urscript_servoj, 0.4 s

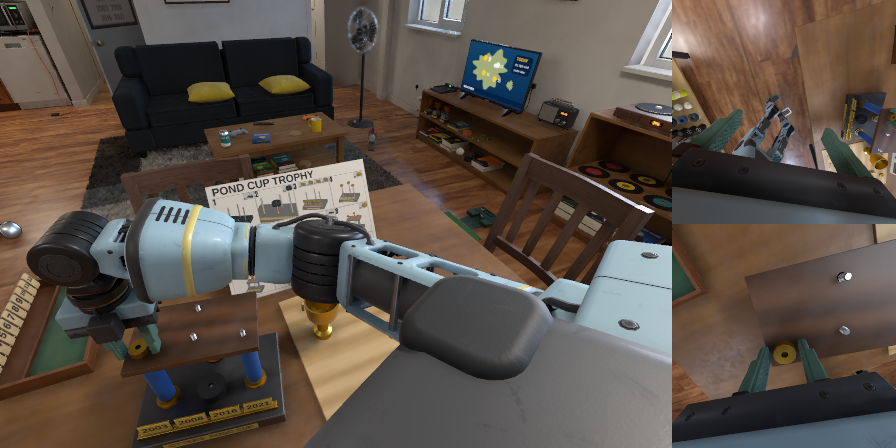R joints 87 10 -69 69 66 -99 85, 559 -57 946, 0 0 -100, -53 -85 0, 39. L joints 140 62 -87 130 -57 104 -68, 298 261 1200, 0 1 -100, 64 -77 -1, 110. Torso joints 479. Base. Head -46 37. Camera 123 -63 1415, 56 -57 -60, -72 -70 0
servoj([1.5195, 0.1814, -1.1956, 1.1968, 1.1472, -1.7196, 1.4769]) # right
rq_move(164) # right
servoj([2.4352, 1.0869, -1.5215, 2.2774, -0.9935, 1.8167, -1.1783]) # left
rq_move(0) # left
set_torso([0.479])
set_base([0.000, 0.000, 0.0000])
set_head([-0.8001, 0.6413])

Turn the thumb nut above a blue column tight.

servoj([1.5644, 0.1970, -1.2813, 1.1987, 1.2197, -1.6706, 0.6011]) # right
set_base([0.000, 0.000, 0.0001])
